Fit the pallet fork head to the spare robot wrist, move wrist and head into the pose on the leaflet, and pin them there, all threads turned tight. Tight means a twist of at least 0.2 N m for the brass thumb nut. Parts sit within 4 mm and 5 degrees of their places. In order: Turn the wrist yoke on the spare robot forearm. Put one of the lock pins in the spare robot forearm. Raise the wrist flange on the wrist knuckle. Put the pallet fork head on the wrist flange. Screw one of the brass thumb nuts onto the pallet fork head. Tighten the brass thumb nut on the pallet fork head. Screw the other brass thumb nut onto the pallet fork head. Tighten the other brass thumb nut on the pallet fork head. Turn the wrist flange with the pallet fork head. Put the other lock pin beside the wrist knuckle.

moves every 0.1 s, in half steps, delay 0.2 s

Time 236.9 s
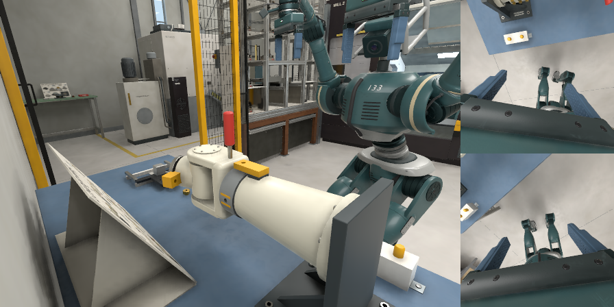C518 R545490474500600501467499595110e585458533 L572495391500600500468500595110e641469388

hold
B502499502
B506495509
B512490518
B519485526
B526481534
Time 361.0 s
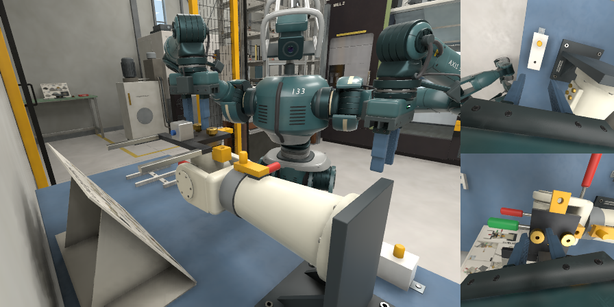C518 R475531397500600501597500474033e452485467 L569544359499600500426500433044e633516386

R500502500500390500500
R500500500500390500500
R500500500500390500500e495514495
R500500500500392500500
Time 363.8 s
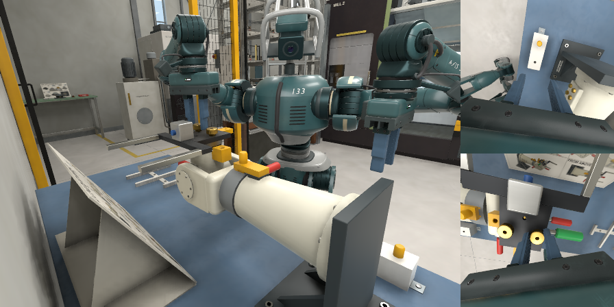C518 R475531397500600501413500549025e448495464 L569544359499600500426500433044e633516386

R498500500500610500500
R498500500500610500500
R498500500500610500500e509478506
R498500500500610502500
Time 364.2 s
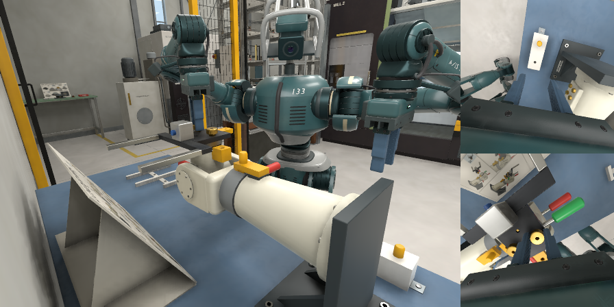C518 R475531397500600501475499597025e450491465 L569544359499600500426500433044e633516386

R498500500500610502500
R498498498500610502500
R498498498500610500500
R498498498500610502500e512478509
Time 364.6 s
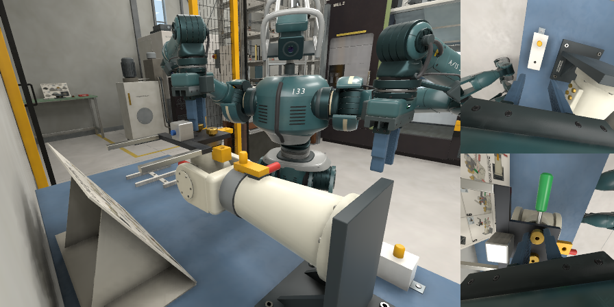C518 R475531397500600501552499585025e451487466 L569544359499600500426500433044e633516386

R498498498500610502500
R498498498500610502500
R498498498500608502500
R498498498498610502500e516476510
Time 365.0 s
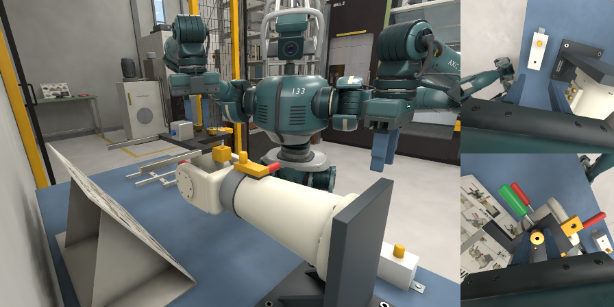C518 R475531397500600501598500522025e453484468 L569544359499600500426500433044e633516386

R498498498498610502500
R498498498500610502500
R498498498500610500500
R498498498498610500500
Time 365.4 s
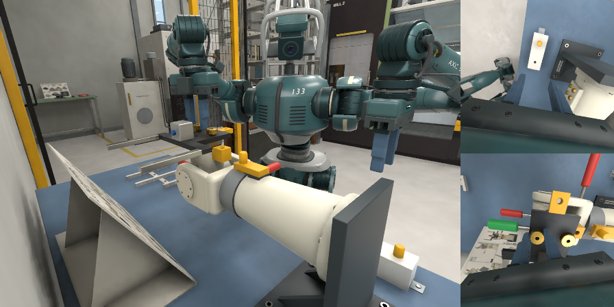C518 R475531397500600501584501445025e456480469 L569544359499600500426500433044e633516386

R498498498500610502500e525474507
R498498498500610502500e516484503
R498498498500610502500
R498498498498610500500e500500502
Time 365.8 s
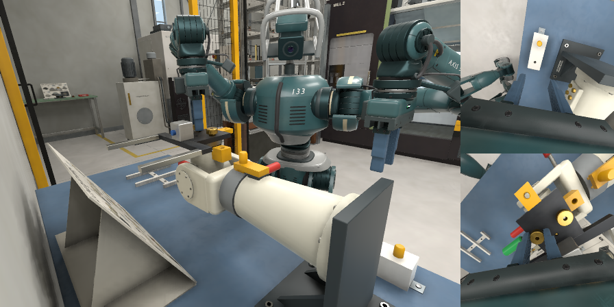C518 R475531397500600501509501400025e461475470 L569544359499600500426500433044e633516386

R498498498498610500500
R498498498498606500500
R498498498500590502500
R498498498500564502510
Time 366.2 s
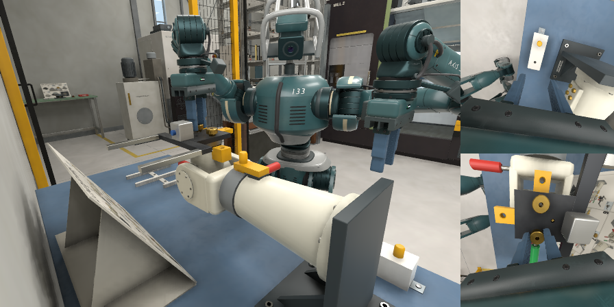C518 R475531397500600501443501418025e461474470 L569544359499600500426500433044e633516386

R498498498500512502508
R500498500500462500500
R502500500500424500500
R500500500500402500500
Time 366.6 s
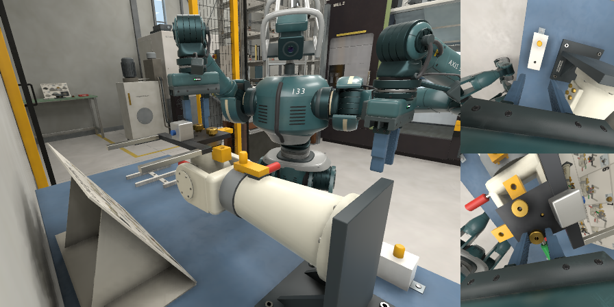C518 R475531397500600501414500449033e464472470 L569544359499600500426500433044e633516386

R500500500500392500500
R500500500500390500500
R500502500500390500500
R500502500500390500500e484516497
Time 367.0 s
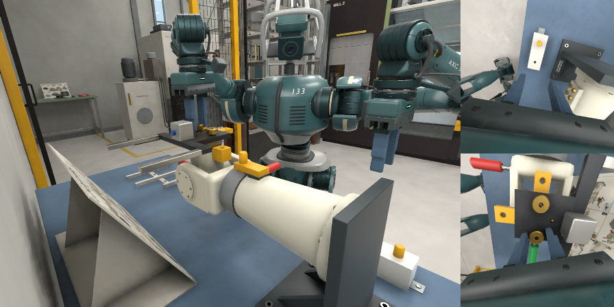C518 R475531397500600501471501404033e459477469 L569544359499600500426500433044e633516386

R500500500500390500500
R500500500500390500500
R500500500500392500500
R500500500500392500500
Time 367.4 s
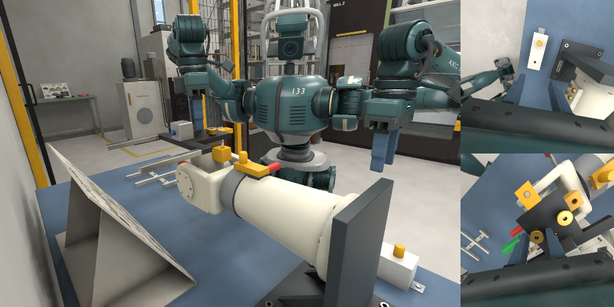C518 R475531397500600501540501409033e456480469 L569544359499600500426500433044e633516386

R500500502500390500500
R500500500500390500500e491516496
R500500500500390500500
R500500500500390500500
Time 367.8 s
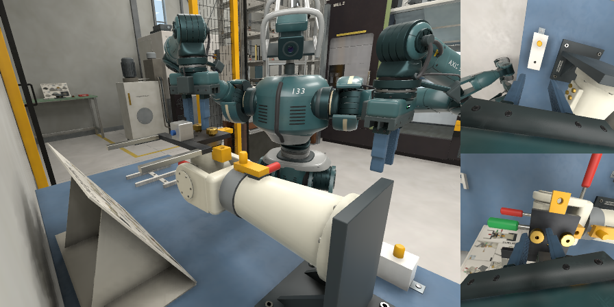C518 R475531397499600501594501465033e453485467 L569544359499600500426500433044e633516386

R500502500500390498500
R500502500500390498500
R500500500500390500500e495512497
R500500500500390500500
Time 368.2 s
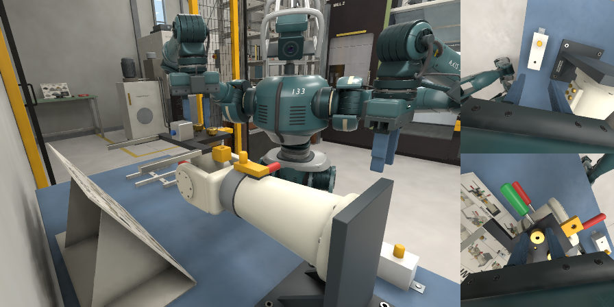C518 R475531397500600501590500543033e451488466 L569544359499600500426500433044e633516386

R500500500500390500500
R500500500500390500500
R500500500500390500500
R500500500500392500500e496510497
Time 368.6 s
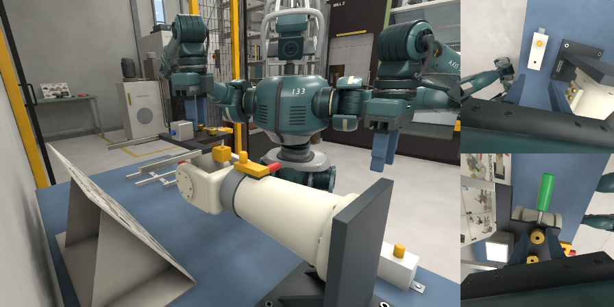C518 R475531397500600501522499598033e449493464 L569544359499600500426500433044e633516386

R500502500500392500500
R500500500500390500500
R500500500500390500500
R500500500500390500500e499498504
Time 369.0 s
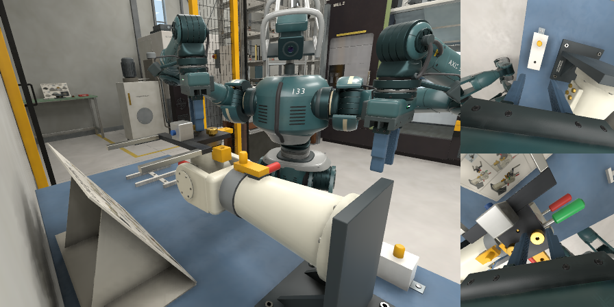C518 R475531397499600500446499584033e448495463 L569544359499600500426500433044e633516386

R500500500500390500500
R500498500500394500500e500500500
R500502500500410500500
R500500500500432500500
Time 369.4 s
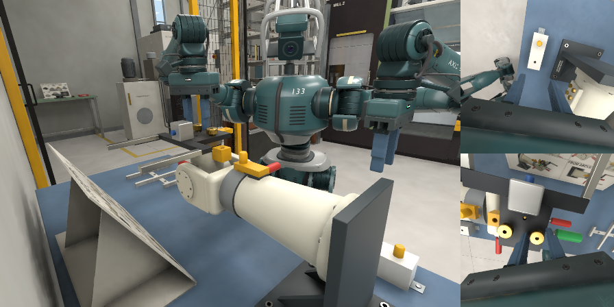C518 R475531397499600500402499519033e448496463 L569544359499600500426500433044e633516386

R500500500500462500500
hold
hold
hold
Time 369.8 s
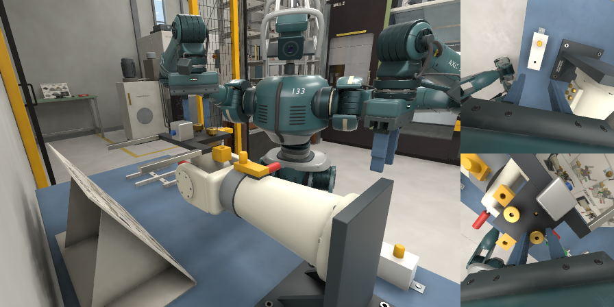C518 R475531397500600500402500479033e448497463 L569544359499600500426500433044e633516386

R500500500500524500488
R500500500500552500500
R500500500500580500500
R498500500500600500500e505484507
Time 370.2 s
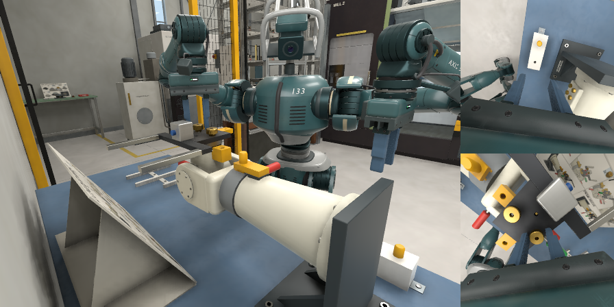C518 R475531397500600500401500484027e448497463 L569544359499600500426500433044e633516386

R498500500500608500500
R500500500500610500495
R500500500500610500500
R500498500500608500500
